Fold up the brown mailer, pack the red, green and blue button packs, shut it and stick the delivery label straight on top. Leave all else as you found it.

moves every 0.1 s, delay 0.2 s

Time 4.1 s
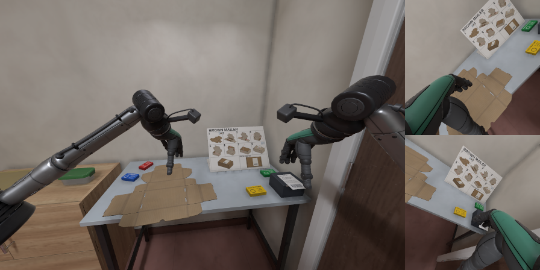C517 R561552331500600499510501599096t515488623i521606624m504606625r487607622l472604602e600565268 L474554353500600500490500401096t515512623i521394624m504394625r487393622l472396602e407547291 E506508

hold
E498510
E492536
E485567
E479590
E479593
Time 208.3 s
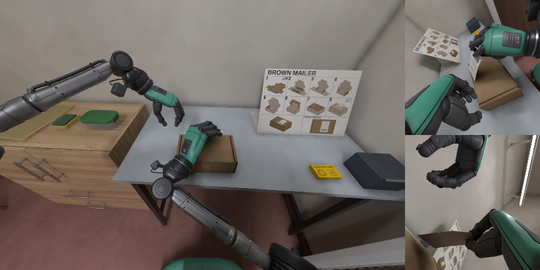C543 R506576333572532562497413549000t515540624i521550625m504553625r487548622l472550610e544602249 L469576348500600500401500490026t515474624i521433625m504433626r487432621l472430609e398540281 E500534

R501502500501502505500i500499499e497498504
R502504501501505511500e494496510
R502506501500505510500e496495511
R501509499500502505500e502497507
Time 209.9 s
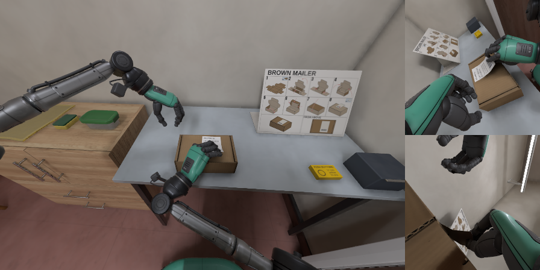C543 R507591326571540559510413548000t515540624i521551626m504553625r487548622l472550610e547603247 L469576348500600500401500490026t515474624i521433625m504433626r487432621l472430609e398540281 E500534

L544511499
L544511500
L543512500501500501500
L542512499e526501514
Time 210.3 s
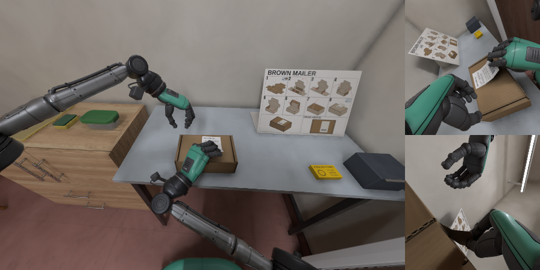C543 R507591326571540559510413548000t515540624i521551626m504553625r487548622l472550610e546603247 L480579348499600499401499490026t515474624i521433625m504433626r487432621l472430609e404541286 E500534

L540514498e525501512
L536518498
L529525497500500501500
L522529497
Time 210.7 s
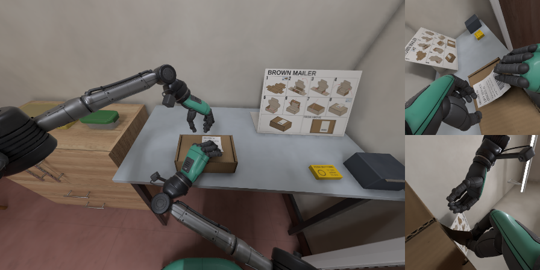C543 R507591326571540559510413548000t515540624i521551626m504553625r487548622l472550610e546603247 L498585348498600500401498490026t515474624i521433625m504433626r487432621l472430609e415542291 E500534

L512520498
L504507499
hold
hold
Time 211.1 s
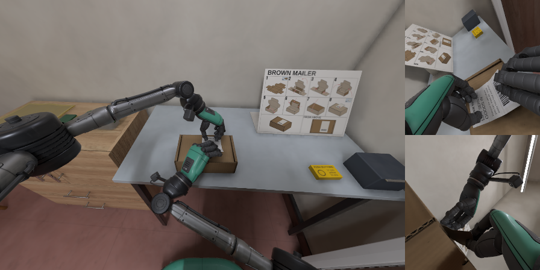C543 R507591326571540559510413548000t515540624i521551626m504553625r487548622l472550610e546603247 L508595347497600499401497490025t515474624i521433625m504434625r487432621l472430609e422546293 E500534

L499502500m500497501
L499504500
L499507499
L499508499i500498501m500496501
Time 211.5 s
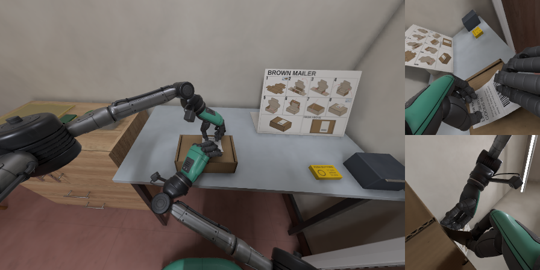C543 R507591326571540559510413548000t515540624i521551626m504553625r487548622l472550610e546603247 L508595347497600500401497490024t515474624i521434625m504434625r487432621l472430609e422546293 E500534

L499509500
L498509500i500497501m500495502
L498510500t500499500i500496501
hold
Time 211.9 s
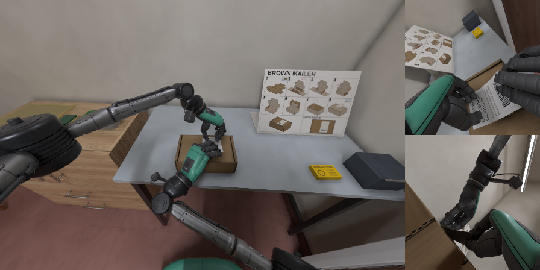C543 R507591326571540559510413548000t516540625i521551626m504553625r487548622l472550610e547603248 L508595347498600500401498490025t515474625i521435625m504434624r487432621l472430609e422547294 E500534

Li500495501
L498511500m499495502
Rt501508497i500498499
Ri500499499 Li500494502
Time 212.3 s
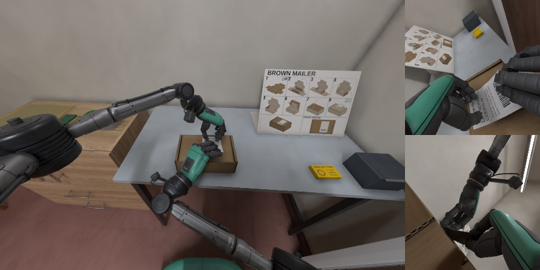C543 R507591327571540559510413548000t516540625i521551626m504553625r487548622l472550610e547603248 L508595347498600500401498490025t515474625i521435625m504434624r487432621l472430609e422547294 E500534

Lt500499500m500495503
Rt501507498 Lm500494503
Rt500502500i500499500m500499500 Li500493502
Rt500499500i500501500m500501500r500501500l500501500 L498511500
Rt500499500i500502501m500502500r500502500l500502500 Li500492502
Rt500498500i500503501m500503500r500503500l500503500
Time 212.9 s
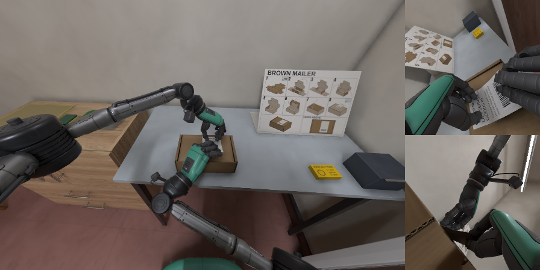C543 R507591327571540559510413548000t516539625i521551626m504553625r487548622l472550610e547603248 L508595347499600500401499490024t515474625i521435625m504434625r487432621l472430609e422547294 E500534

Rt500498499i500506501m500503500r500503500l500503500 Li500492501m500493503
Rt500495499i500508500m500506500r500507500l499507500 Li500491501
Rt499494499i500508499r500508500l499509500
Rt499494500i500507499m500503501r500508500l499508500
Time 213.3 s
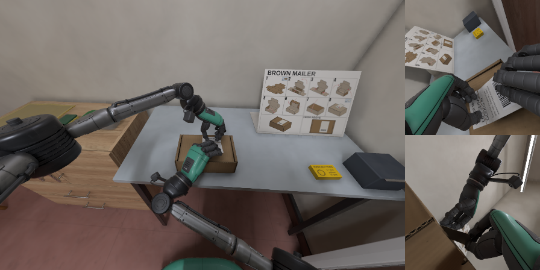C543 R507591327571540559510413548004t516536625i521553626m504556625r487551622l472553609e547603248 L508595347499600500401499490024t515473625i521434625m504433625r487432621l472430609e422547294 E500534

Rr500506500l501506500 Li500491501
Ri500501500 Lt500501500
R500500501l501501500 Lm500493503
Rt498500500 Li501493502m500492503
